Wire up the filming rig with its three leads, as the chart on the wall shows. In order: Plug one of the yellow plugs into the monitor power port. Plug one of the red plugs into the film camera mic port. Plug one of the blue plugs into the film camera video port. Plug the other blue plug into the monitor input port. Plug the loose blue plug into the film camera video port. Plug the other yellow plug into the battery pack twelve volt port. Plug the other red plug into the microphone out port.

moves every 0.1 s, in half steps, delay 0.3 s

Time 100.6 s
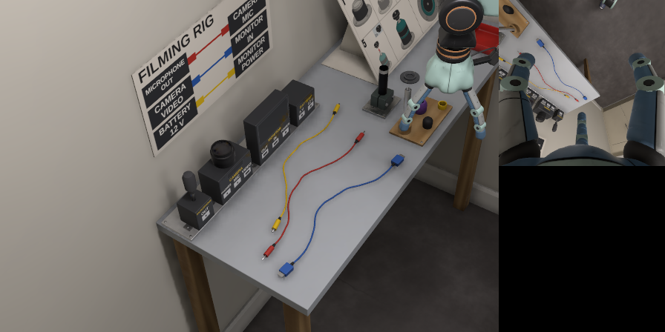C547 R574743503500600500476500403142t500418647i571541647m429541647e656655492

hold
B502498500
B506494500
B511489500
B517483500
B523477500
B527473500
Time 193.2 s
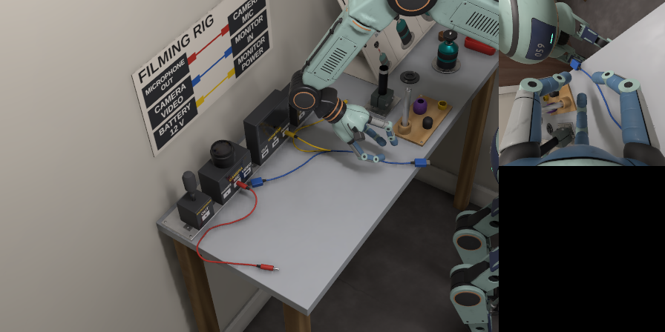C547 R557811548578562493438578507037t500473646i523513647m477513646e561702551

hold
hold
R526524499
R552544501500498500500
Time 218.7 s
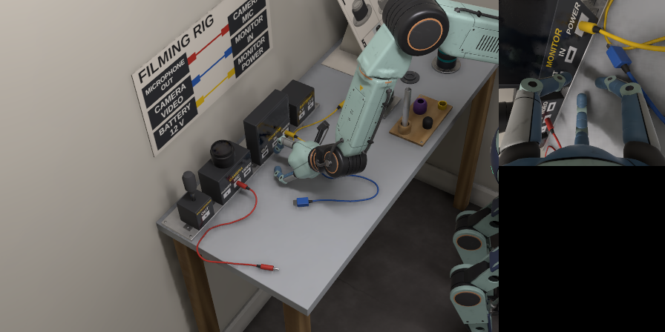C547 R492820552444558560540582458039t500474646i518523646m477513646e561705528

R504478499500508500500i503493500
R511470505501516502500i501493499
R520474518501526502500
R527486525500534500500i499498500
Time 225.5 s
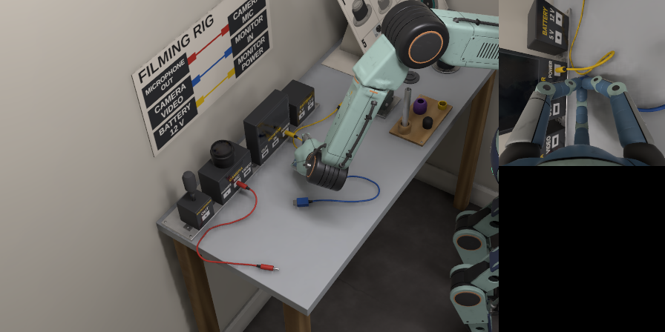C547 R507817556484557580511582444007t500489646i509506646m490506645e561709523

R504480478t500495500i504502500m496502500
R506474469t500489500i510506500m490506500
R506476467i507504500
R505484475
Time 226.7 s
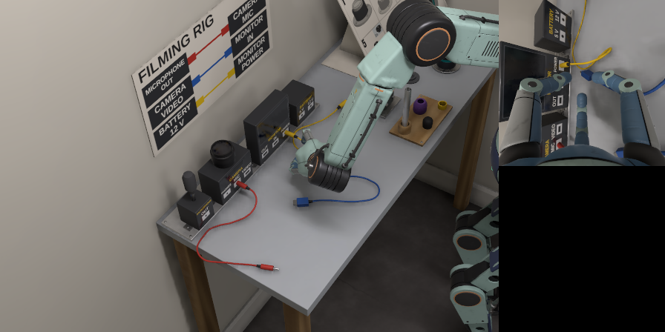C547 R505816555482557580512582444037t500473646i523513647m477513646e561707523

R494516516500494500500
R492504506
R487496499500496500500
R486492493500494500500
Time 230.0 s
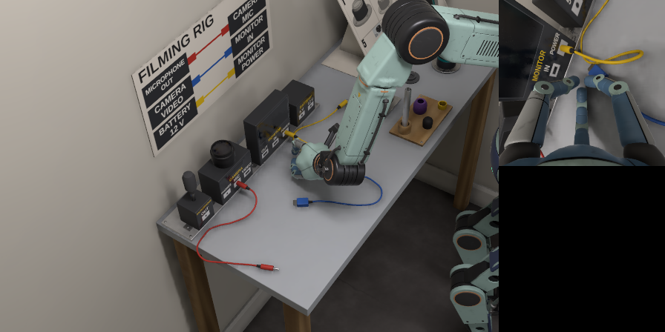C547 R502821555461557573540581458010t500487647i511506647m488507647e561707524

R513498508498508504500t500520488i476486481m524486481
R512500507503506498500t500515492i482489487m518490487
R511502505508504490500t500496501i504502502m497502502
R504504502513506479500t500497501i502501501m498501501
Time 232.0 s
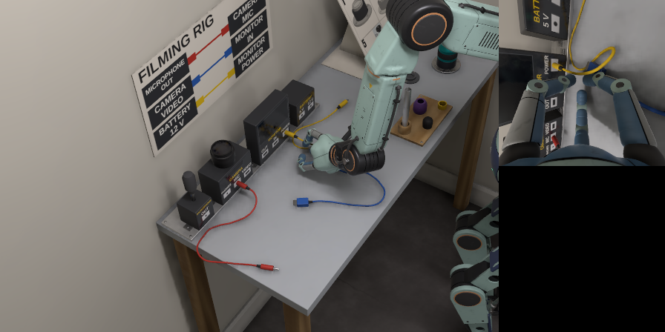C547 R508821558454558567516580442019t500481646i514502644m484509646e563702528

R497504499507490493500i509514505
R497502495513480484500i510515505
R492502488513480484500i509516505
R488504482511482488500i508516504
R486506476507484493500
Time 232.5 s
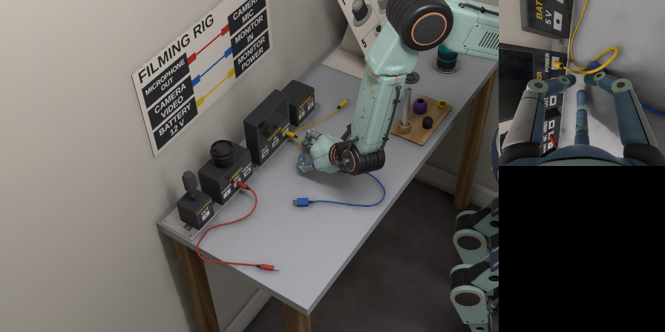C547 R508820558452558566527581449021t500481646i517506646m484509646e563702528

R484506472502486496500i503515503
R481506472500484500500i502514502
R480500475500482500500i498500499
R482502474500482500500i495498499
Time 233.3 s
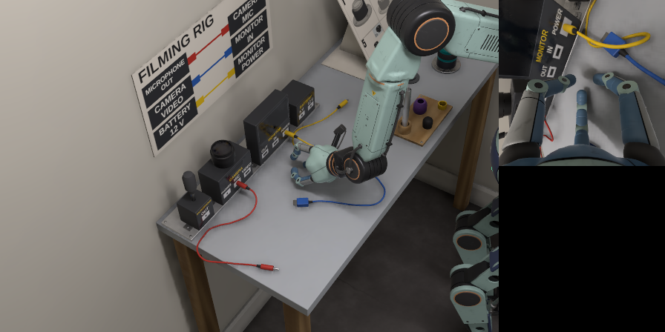C547 R501821547441557556542582461026t500481646i519515648m484509646e563703525

R504482499t500496500i503499500m497502500
R527476496
R548474492t500494500i506502500m494503500
R557480488t500495500i505502500m495503500
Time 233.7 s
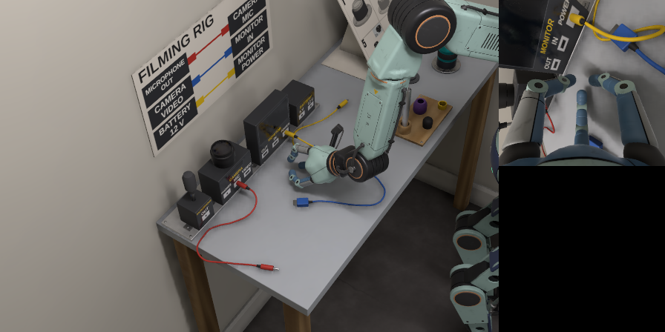C547 R501818546439557554543582462025t500479646i518511647m483510646e564700525

R554488490
R533494495
hold
hold
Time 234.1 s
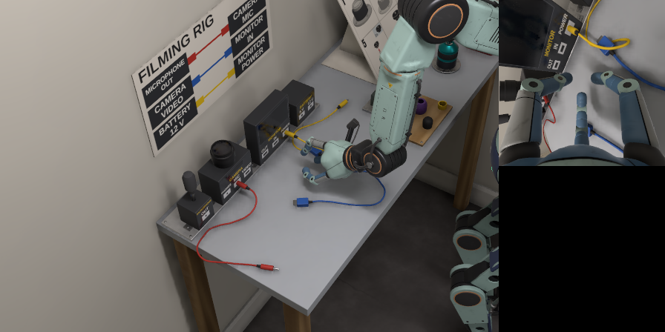C547 R513814544438557554543582462037t500474646i523513647m477513646e569694523

R500502500
R502502503t500503500i497498500m503499500
R507506514t500507498i490494496m509495497
R514510527t500503500i496498500m503498500
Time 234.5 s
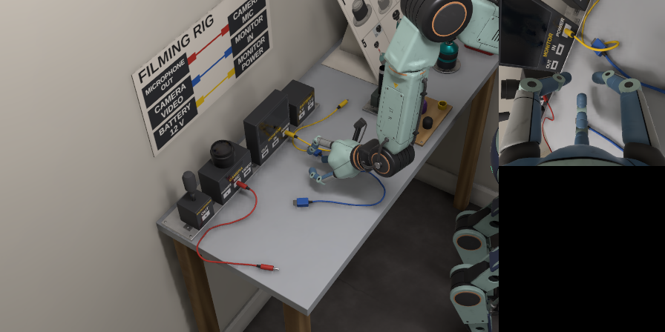C547 R513814544439557554543582462037t500473646i523513647m477513646e569694523

R519510528500502500500t500503501i498499501m503498501
R525510522500504500500t500504499i494497498m506497498
R524512518500504500500t500503501i497498501m502499501
R520514515500504500500t500504500i496498500m503498500
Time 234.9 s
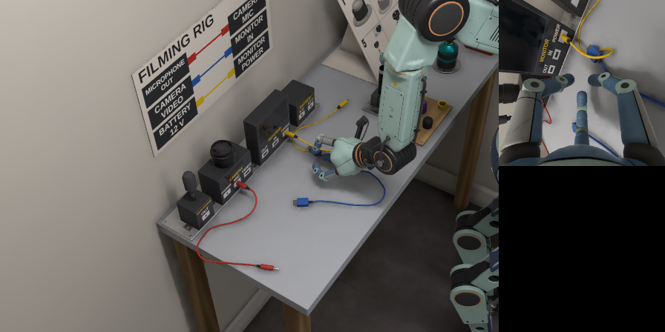C547 R516816549439557555543582462027t500478646i518510646m482511646e568695525

R512514514
R505514511t500504500i497498500m503498500
R500514507t500504500i496498500m503498500
R498514504t500504500i496498500m503498500
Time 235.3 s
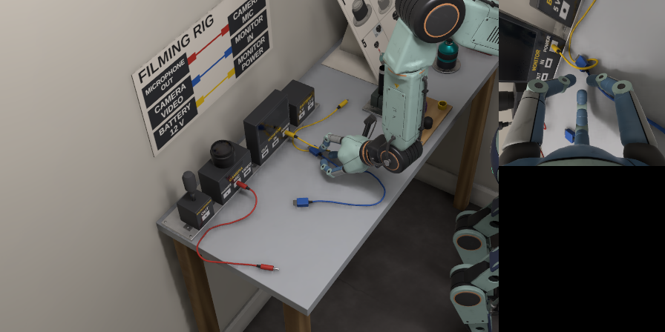C547 R520819552440557556542582461018t500482646i514508646m485509646e566697526

R497512502t500504500i496498500m503498500
R498514501t500504500i496498500m504498500
R498514501t500504500i496497500
R500514500t500504500i496497500m504498500
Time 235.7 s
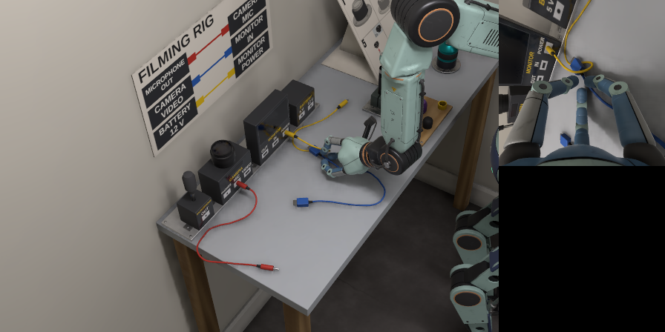C547 R520822553440557556542582461009t500487646i510506646m489506646e565699526

R507508493t500504500i496497500m504498500
R514504485t500504500i495498500
R521502478t500505500i494499500m505500501
R528502474t500507499i493498499m506499500
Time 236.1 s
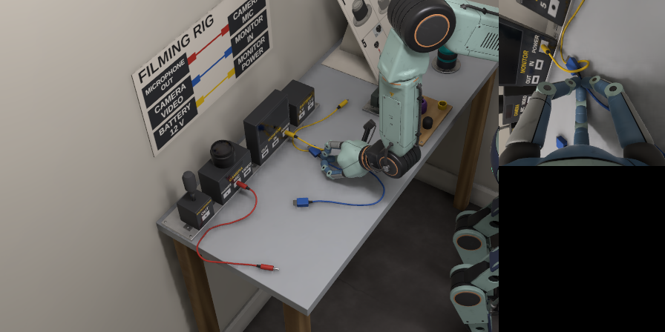C547 R521824552440557556542582461001t500491647i507502647m491502647e563702525

R531502471t500508499m507499500
R531502471t500508498i494498497m508498498
R529502475t500515492i482492489m516493490
R524500482t500520489i476488484m522490485
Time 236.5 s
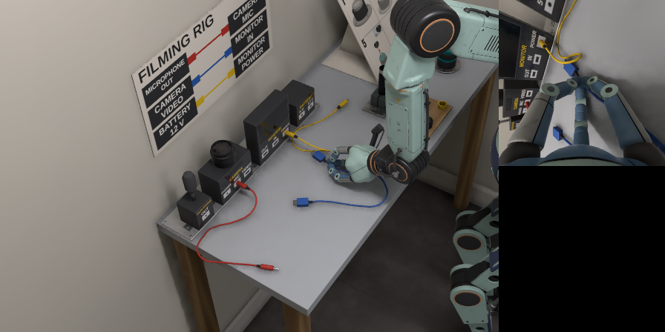C547 R527824547440557556541582461000t500491649i506502649m493502649e565702520

R515492490t500513491i483492488m516493489
R508480494t500506495i493497494m507497494
R507464496t500488498i511507498m490507498
R508452494t500497499i502502498m498502498
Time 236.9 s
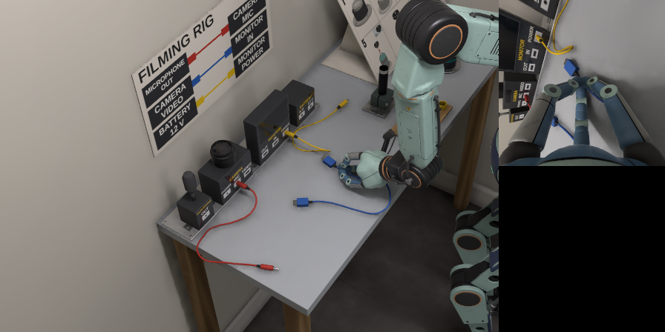C547 R531823544440557556542582461000t500493649i505503649m494503648e567701516

R508458494t500488499i513508498m488508499
R507472496t500486500i514508499m486508500
R502486496t500487500i513507500m488507500
Ri507504501m493504501
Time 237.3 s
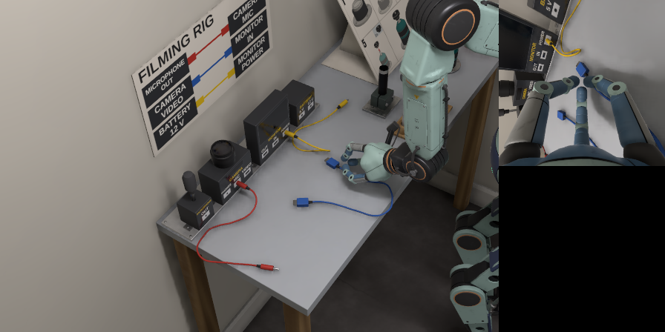C547 R533815543440558556542582461010t500487647i511506646m489506646e572692517

R500500500
hold
R497502502
R481520518500504500500
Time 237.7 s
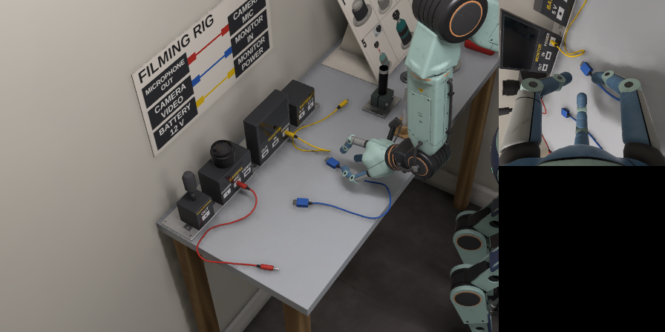C547 R533813542440558556542582461037t500474647i523513646m477513647e574690517

R465538534500506500500
R464538536
R471528532
R481520522
R488514511t500506500i495497500m506497500
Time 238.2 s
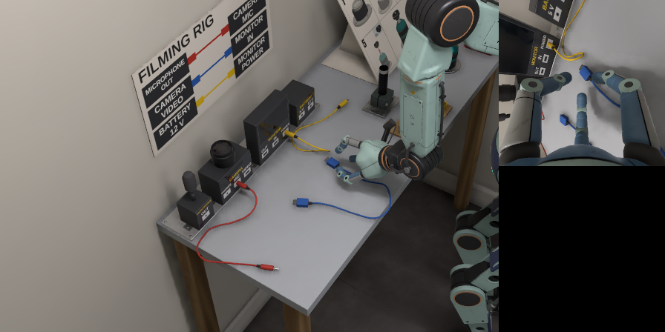C547 R527819548442558558541582459037t500474647i523513647m477513647e568697520

R493510504t500512500i490494500m511494500
R498506501t500512500i490494500m511494500
R500504500t500503498i495498498m505498498
R500504500t500509494i485493491m515493491
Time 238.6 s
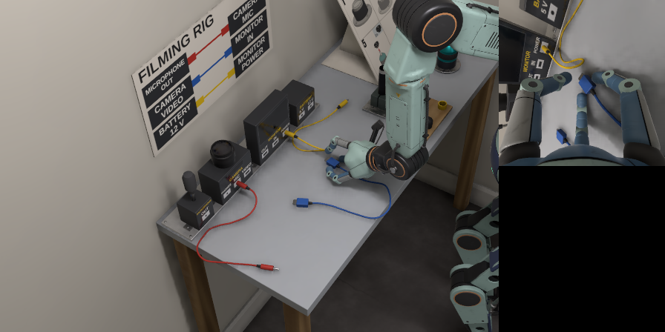C547 R524822551442557558541582460027t500479647i519510647m481510647e565700523

Rt500518488i473487480m527487480
Rt500524485i466483473m534483472
Rt500517489
Rt500511493
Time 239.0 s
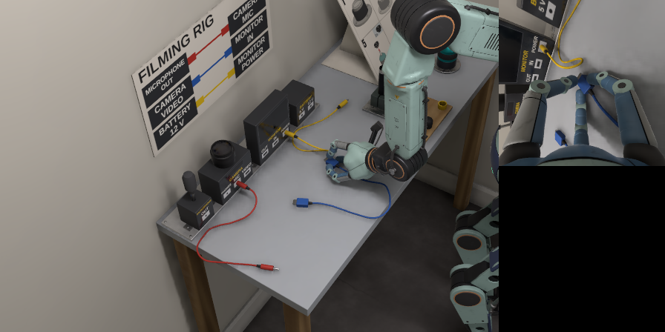C547 R524823551442557558541582460015t500488643i516506645m484505646e565701523

Rm534487474
Ri466488475
Rm534488474
R500498500
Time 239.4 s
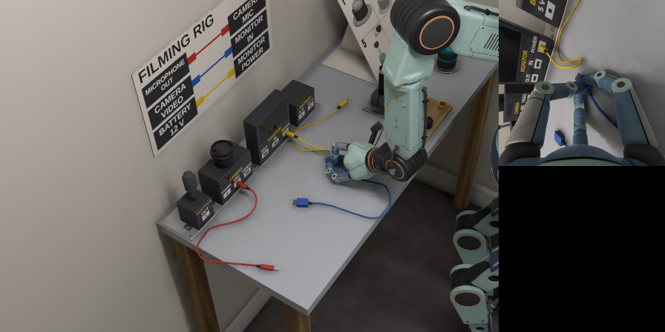C547 R524823551442557558541582460007t500496639i515502644m485502644e565701523

R500488500
R500476500
R500464500
R500458500
R500472500
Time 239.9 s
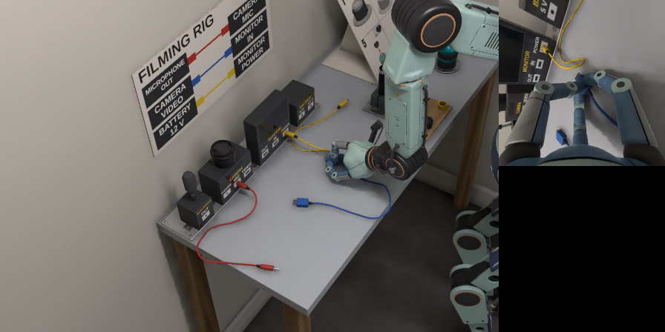C547 R524820551442557558541582460007t500496639i515503644m485502644e566698523

hold
R500500500
Rt500509494i465489474m535489473
R500496500
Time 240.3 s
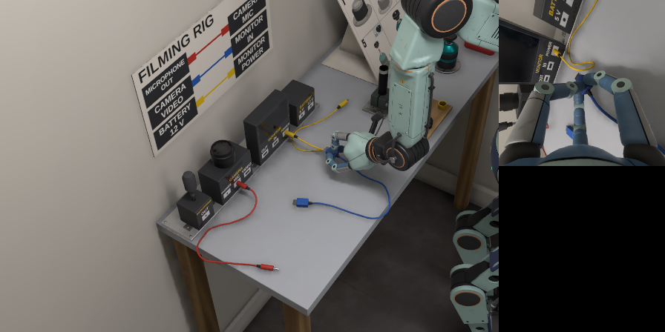C547 R524815551442558558541582460007t500496639i515503644m485502644e569693525

R494478502499498503500
R482464502498494504500
R449476510498490504500
R416498518499486503500
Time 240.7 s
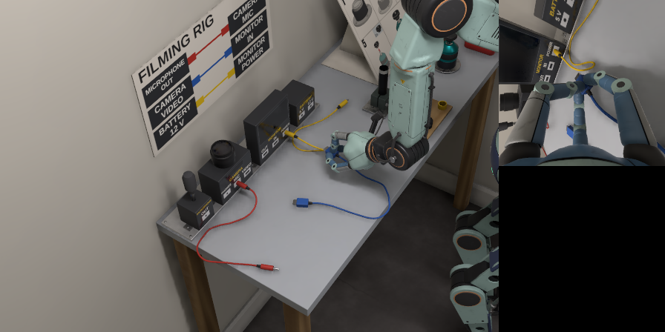C547 R523812551441557557540582460007t500496639i515503644m485502644e570691525

R403522525502484499500
R411534529505484497500
R431532530503488498500t500509495i465490474m535490473
R454524524501494502500
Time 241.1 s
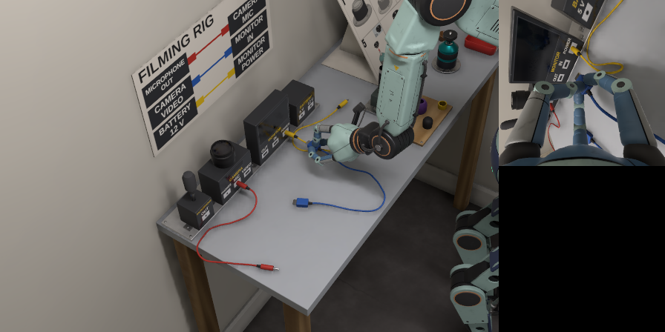C547 R508811554436557551543582463007t500496639i515503644m485502644e568692532

R477512513m536490473
R493504504t500508495
R498500501500500500500t500513492i466486475m534486474
R500500500
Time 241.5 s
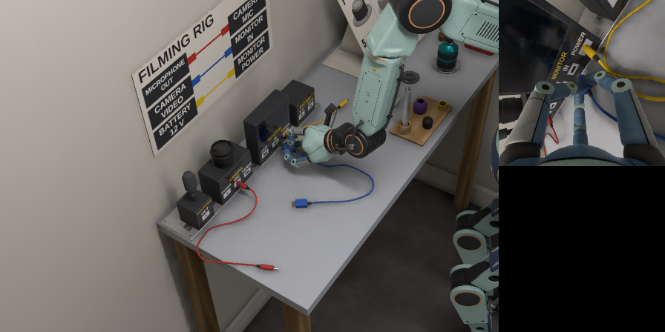C547 R497817559433556549545583467007t500497639i515503644m485503644e563699536

hold
R500500500t500513491i465486474m535486473
R493500504
R487500509502500499500
R485500510
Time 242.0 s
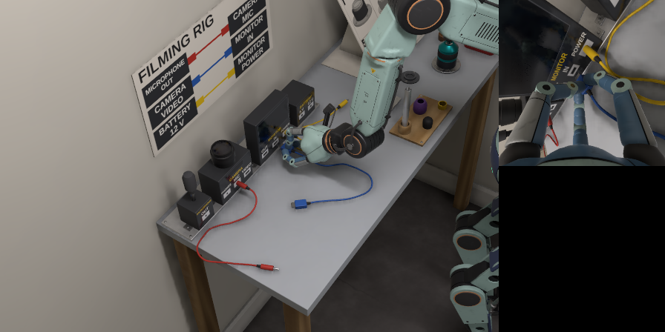C547 R496816559433556549545583467006t500497639i515503645m485503645e563699536

R488500508
R492500506
R493500504
hold
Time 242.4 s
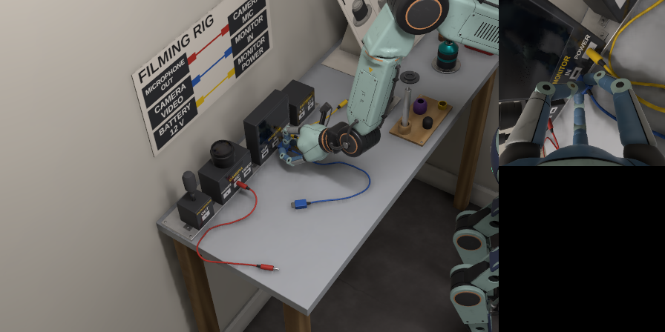C547 R494816561433556550545583468006t500497639i515503645m485502645e563699537

hold
hold
R499502503
R501502502
